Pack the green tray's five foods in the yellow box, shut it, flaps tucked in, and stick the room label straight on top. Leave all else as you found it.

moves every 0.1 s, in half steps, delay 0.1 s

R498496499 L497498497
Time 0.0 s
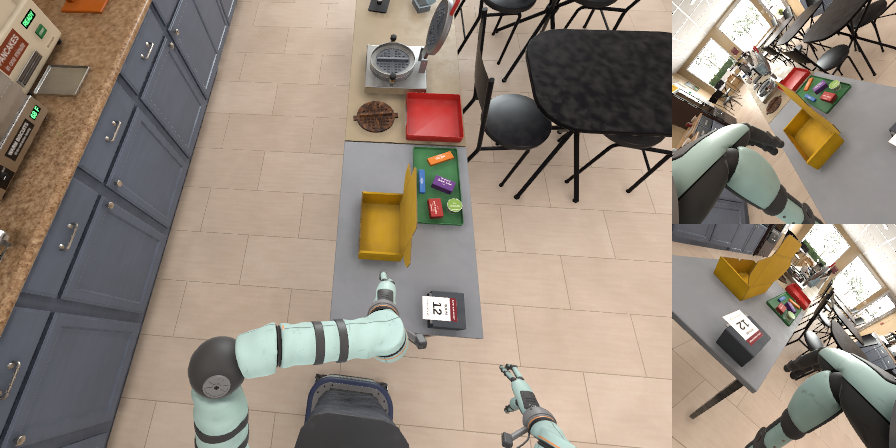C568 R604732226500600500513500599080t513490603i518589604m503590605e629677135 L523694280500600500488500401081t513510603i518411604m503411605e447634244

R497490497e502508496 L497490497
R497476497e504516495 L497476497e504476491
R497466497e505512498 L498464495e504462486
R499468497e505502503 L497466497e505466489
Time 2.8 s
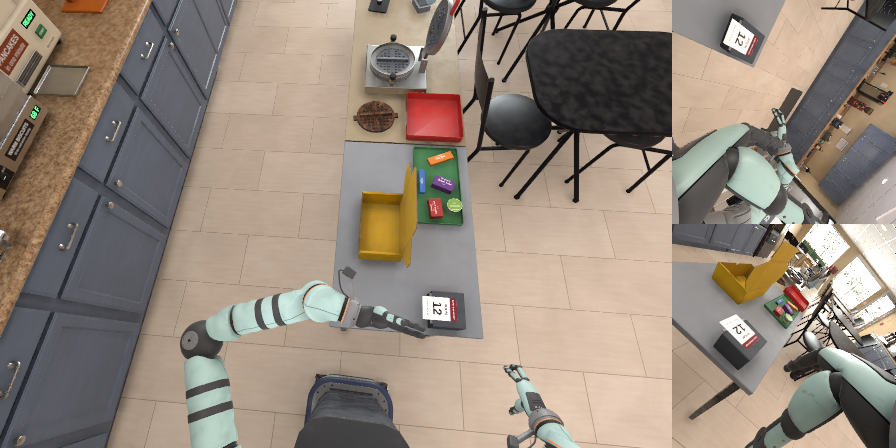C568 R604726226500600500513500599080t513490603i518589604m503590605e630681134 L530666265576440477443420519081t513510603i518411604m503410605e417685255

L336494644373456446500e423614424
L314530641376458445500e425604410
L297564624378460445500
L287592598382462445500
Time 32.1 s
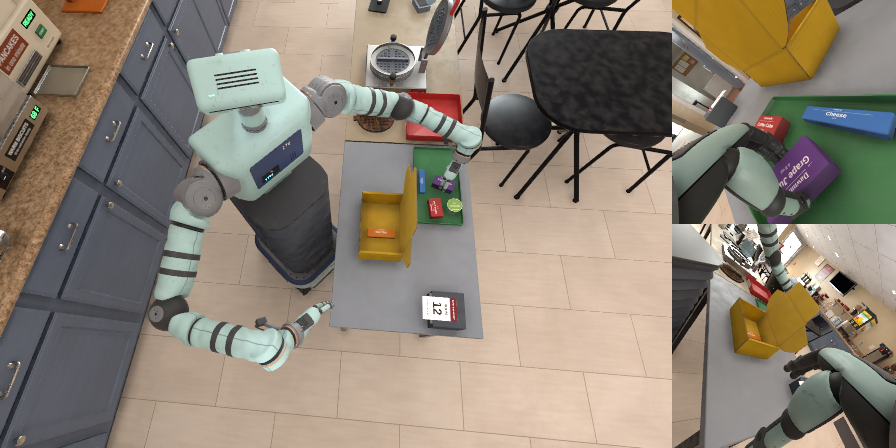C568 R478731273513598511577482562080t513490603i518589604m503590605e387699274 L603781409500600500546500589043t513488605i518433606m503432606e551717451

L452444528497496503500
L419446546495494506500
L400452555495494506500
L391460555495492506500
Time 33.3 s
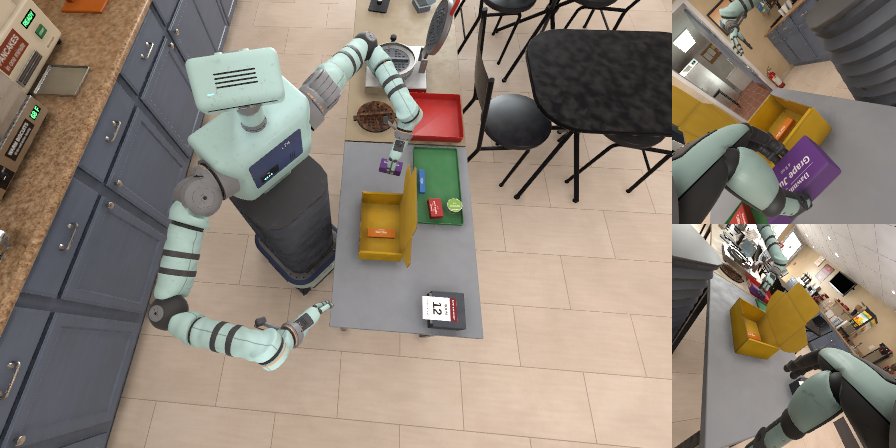C568 R478731273514598511577482562080t513490603i518589604m503590605e387699274 L544757413496600495526506596043t513488605i518433606m503432606e521695498

L457484383502484496500e583506439
L470498380500484496500e577554423
L485524385502486496500e558604412
L494550398503488497500
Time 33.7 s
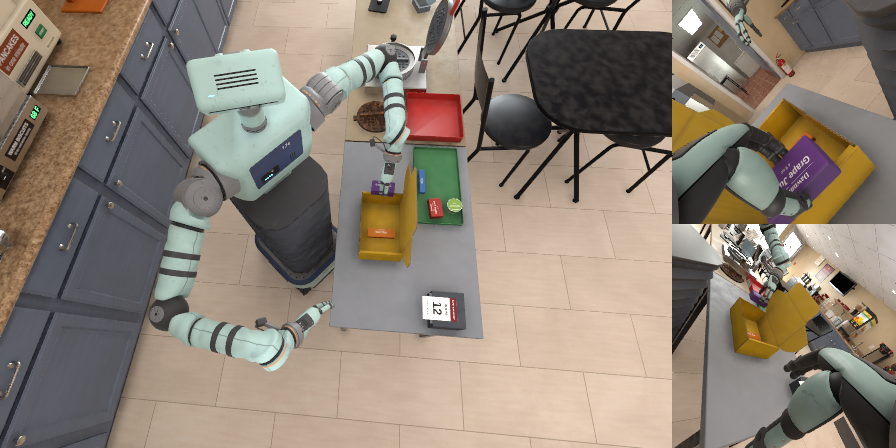C568 R478731273513598511577483562080t513490603i518589604m503590605e387699274 L536756388499600497515503599043t513488605i518433606m503432606e537697486

L499572422503492499500
L501578450503496499500
L500574476
L500564491
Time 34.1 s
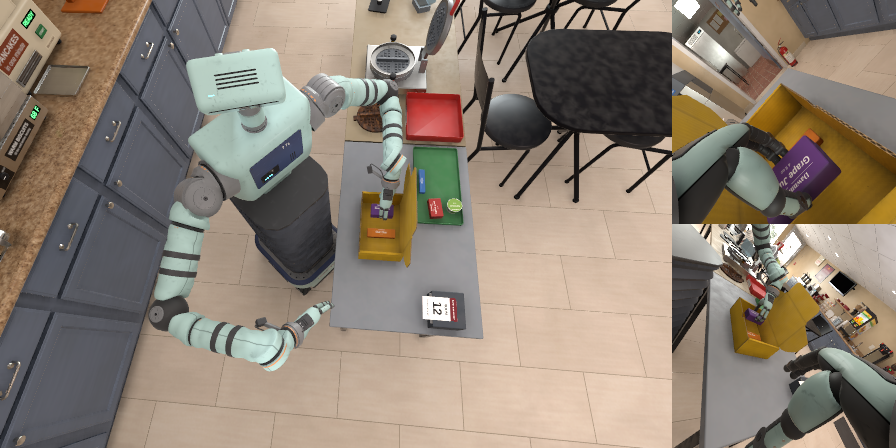C568 R478731273513598511577483562080t513490603i518589604m503590605e387699274 L536772373499600501510500599043t513488605i518433606m503432606e540720470

L501548498
L500532500
L499514502
hold
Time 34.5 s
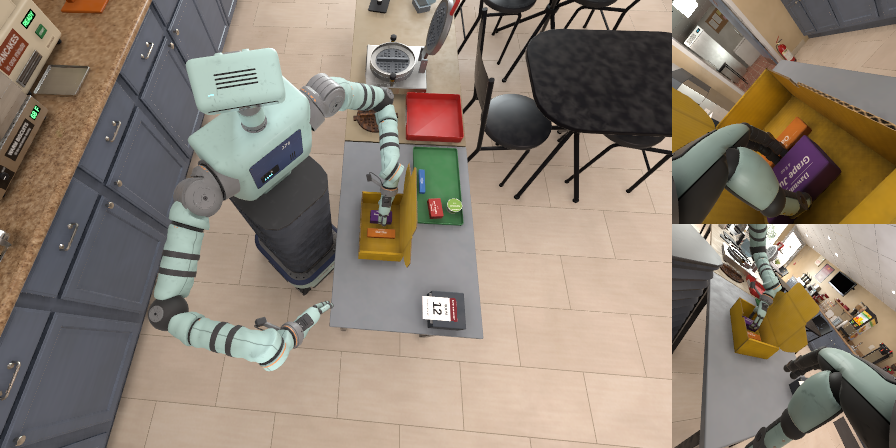C568 R478731273513598511577482562080t513490603i518589604m503590605e387699274 L536782373499600500510500599043t513488605i518433606m503432606e536726467

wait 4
L500498500
hold
hold
L499496502
hold
L499498502t501492499i499506499m500503499
Lt500497500i500502500m500501500
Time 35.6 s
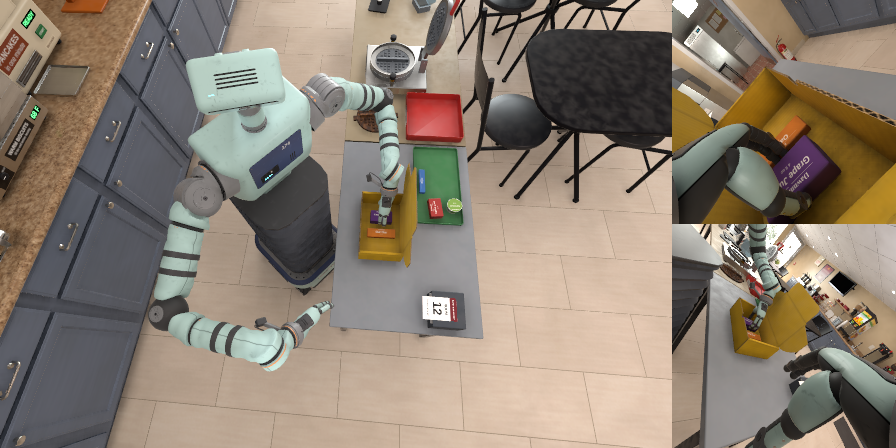C568 R478731273514598511577482562080t513490603i518589604m503590605e387699274 L537782373500600500510500599043t513488605i518433606m503432606e536726467

Lt500501500i500499500m500499500
Lt500501500i500498500m500498500
Lt500502500i500498500m500498500
Lt500502500i500498500m500497500
Lt500506500i500495500m500495500
Lt500506500i500494500m500495500
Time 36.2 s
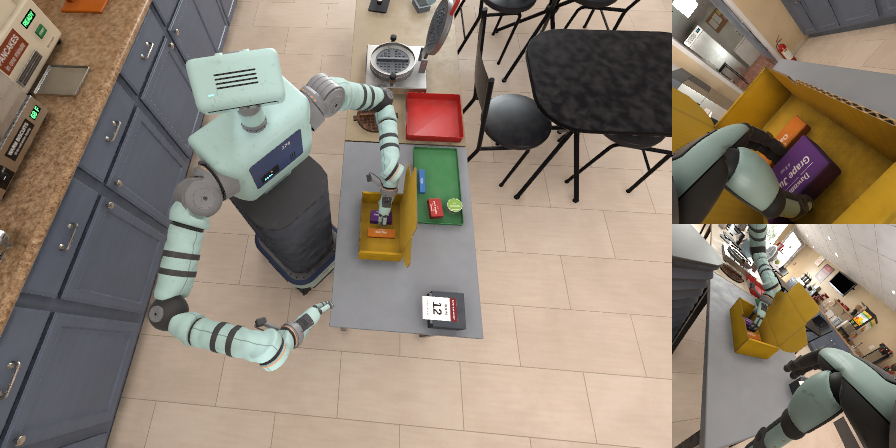C568 R478731273514598511577482562080t513490603i518589604m503590605e387699274 L537782373500600500510500599048t513491605i518430606m503430605e536726467

Li500496500
hold
hold
hold
L499492502
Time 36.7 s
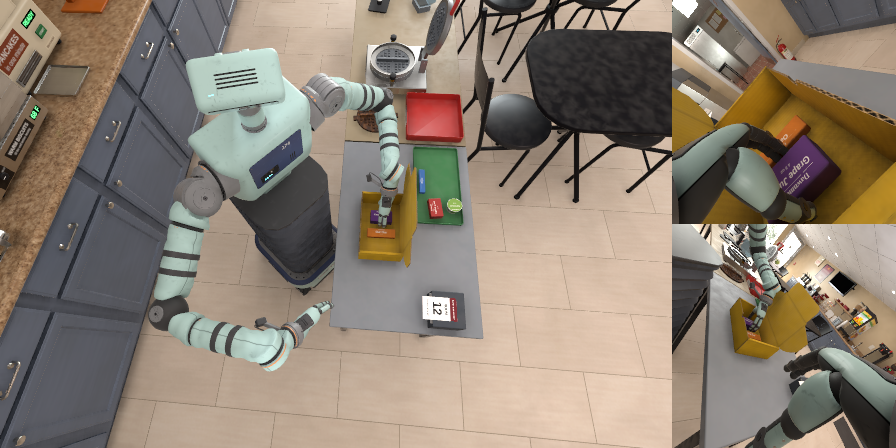C568 R478731273514598511576482562080t513490603i518589604m503590605e387699274 L537782373500600500510500599059t513497605i518425606m503425605e536726467

L499474502
L499450502e512484503
L494424508500506496500
L491406520500514491500
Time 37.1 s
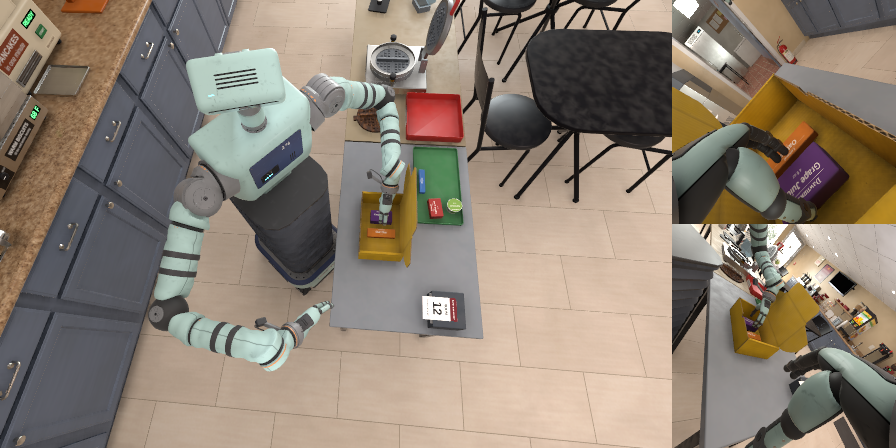C568 R478731273513598511577482562080t513490603i518589604m503590605e387699274 L537775373500600500511500599059t513497605i518425606m503425605e537724468

L493406543498530486500
L498416567499544482500
L509438586500554485500e503368556
L522460594502558492500e487374551
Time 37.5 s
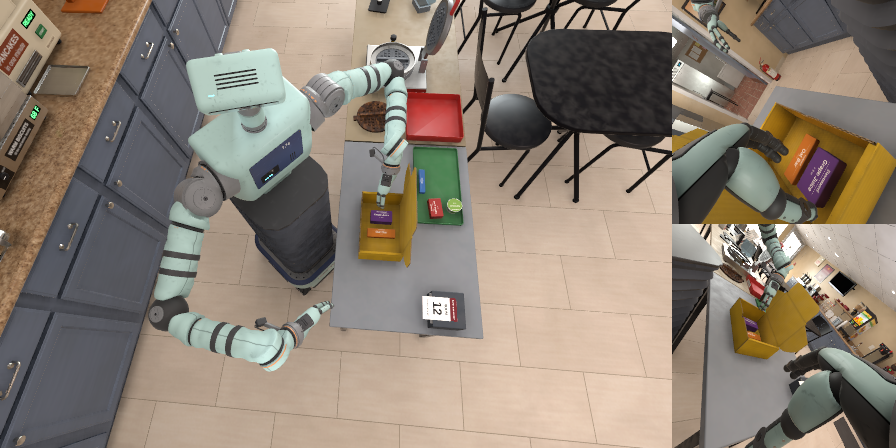C568 R478731273514598511576482562080t513490603i518589604m503590605e387699274 L536756384512599498535498594059t513497605i518425606m503425605e543704476

L535478596501558494500e478398543
L543490593500558496500e472446536
L549500589499558497500
L556510583499558497500
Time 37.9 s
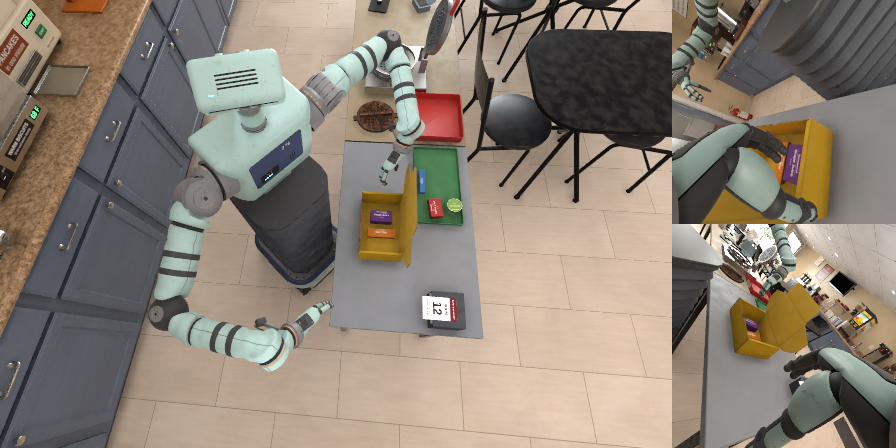C568 R478731273514598511576482562080t513490603i518589604m503590605e387699274 L545752403514599492572495570059t513497605i518425606m503425605e538684486

L567526569502558501500
L580536555507556503500
L592546538511556505500
L596552527515556507500
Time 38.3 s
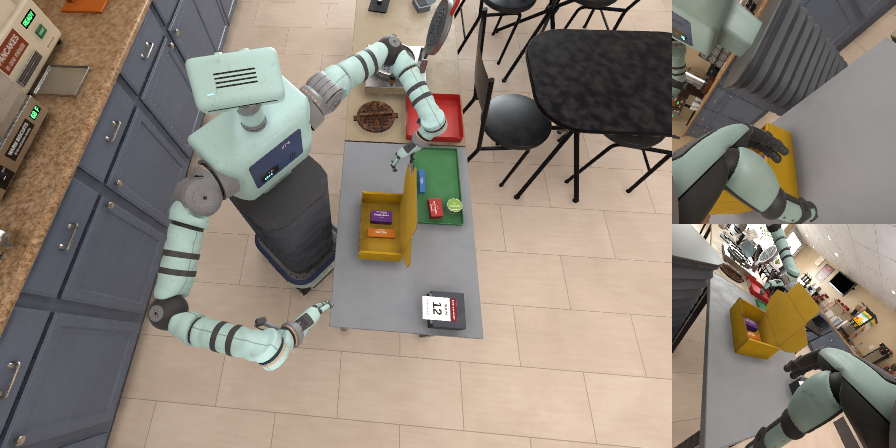C568 R478731274514598511577482562080t513490603i518589604m503590605e387699274 L560759417508599489594496534059t513497605i518425606m503425605e540689484

L592556516515552507500
L582554509515544505500
L557548506513532501500
L531540504510520498500
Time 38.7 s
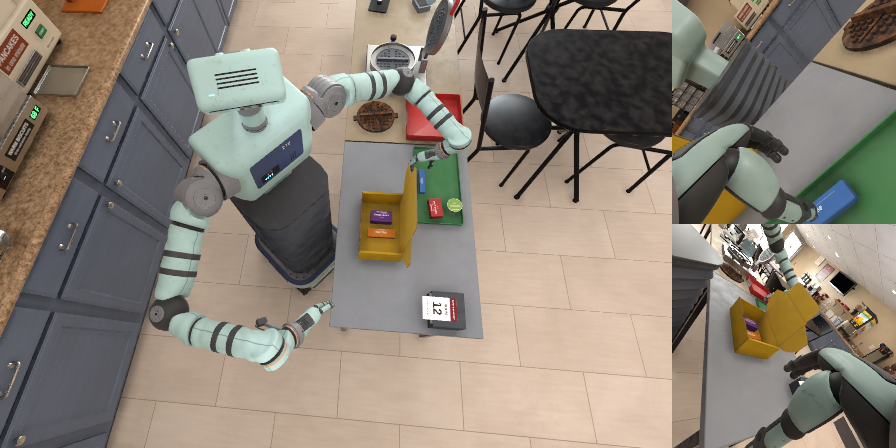C568 R478731273513598511577483562080t513490603i518589604m503590605e387699274 L579771420499600497600501498059t513497605i518425606m503425605e551703465

L513524501
hold
hold
hold
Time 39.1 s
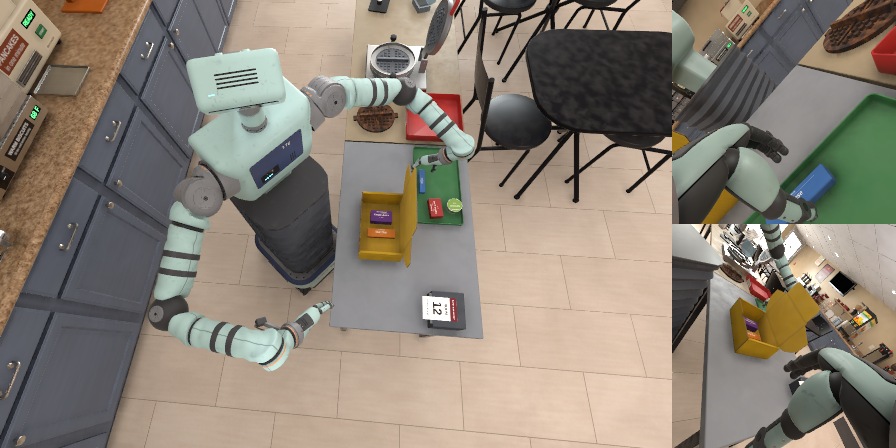C568 R478731273513598511577483562080t513490603i518589604m503590605e387699274 L582776420500600500600500492059t513497605i518425606m503425605e552708458

L500504500500502500500t500498500i500501500m500503500
L502512501t500493500i500506500m500508500
L500514500t500489500i500510500m500511500
L499512502i500510500m500505500
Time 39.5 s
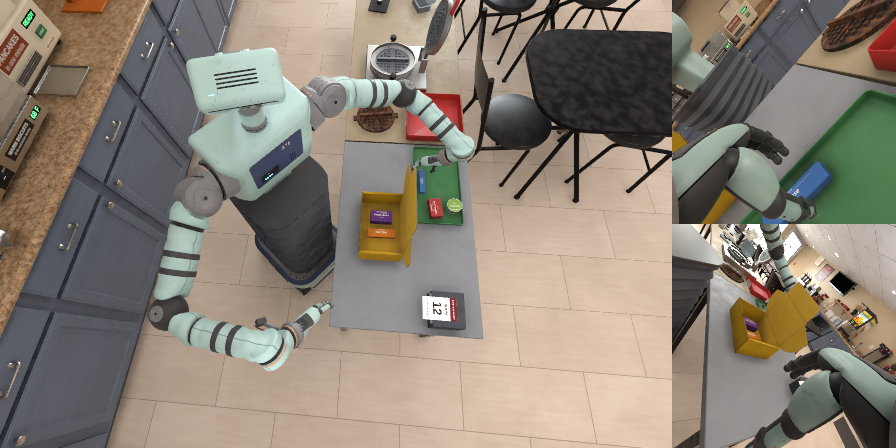C568 R478731273513598511577482562080t513490603i518589604m503590605e387699274 L582778420500600500600500491051t513493605i518429606m503430606e552709457

L497512501t500497500i500504500m500504500
L497514501t500497500i500503500
L497514501t500498499i500504499m500503499
L500510500t500499500i500501500m500501500
